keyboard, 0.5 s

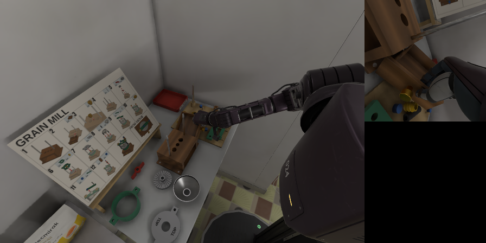R 60 663 579, 6 88 48, -93 -12 34, 8, tips 13 29 105, 18 49 107, 5 49 106, -9 34 55, -18 33 50. Base. Camera 742, -3 74 67, 100 4 0

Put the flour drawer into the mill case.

> d6 r28 w9 k9 e1 j6 x8
